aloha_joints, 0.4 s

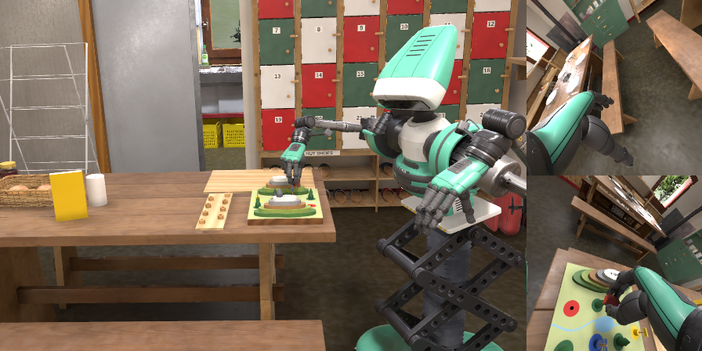R joints 137 114 -115 131 102 -67 -29, 390 -329 120, 4 3 -100, 69 72 5, 13, tips 14 31 124, 24 59 126, 6 60 125, -10 43 56, -22 42 51. L joints -27 71 85 105 88 -98 -4, 374 544 285, -1 0 -100, -100 0 1, 96, tips 15 12 123, 21 -106 124, 4 -106 125, -13 -107 122, -28 -104 102. Torso joints 153. Base. Camera 987 1407 693, -25 -92 -29, -96 27 -3
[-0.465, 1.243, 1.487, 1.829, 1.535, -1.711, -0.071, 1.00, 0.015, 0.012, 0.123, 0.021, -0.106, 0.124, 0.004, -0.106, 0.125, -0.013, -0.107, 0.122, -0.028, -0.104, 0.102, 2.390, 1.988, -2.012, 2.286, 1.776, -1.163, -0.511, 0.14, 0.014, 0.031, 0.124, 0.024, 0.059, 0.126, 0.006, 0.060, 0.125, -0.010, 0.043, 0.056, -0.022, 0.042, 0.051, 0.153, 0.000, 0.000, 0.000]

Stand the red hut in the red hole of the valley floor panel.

[-0.465, 1.244, 1.487, 1.828, 1.535, -1.711, -0.071, 1.00, 0.015, 0.012, 0.123, 0.021, -0.106, 0.124, 0.004, -0.106, 0.125, -0.013, -0.107, 0.122, -0.028, -0.104, 0.102, 2.338, 2.122, -2.094, 2.357, 1.821, -1.208, -0.813, 0.01, 0.016, 0.044, 0.121, 0.023, 0.052, 0.123, 0.006, 0.054, 0.123, -0.010, 0.043, 0.055, -0.022, 0.042, 0.051, 0.153, 0.000, 0.000, 0.000]
